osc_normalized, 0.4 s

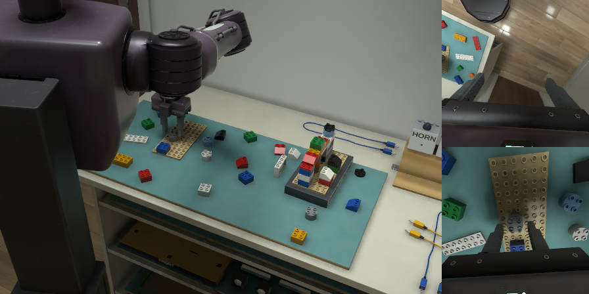R 530 -103 56, 0 -1 -100, -29 -96 1, 43. L 433 354 455, 0 0 -100, 0 100 0, 110. Base. Camera -758 -415 991, 79 10 -60, 13 -99 1

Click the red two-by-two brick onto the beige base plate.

[-0.304, 0.068, 0.145, 0.004, -0.008, -0.294, 0.22, 0.000, -0.001, 0.000, 0.000, 0.000, 0.000, -1.00, 0.000, 0.000, 0.000]
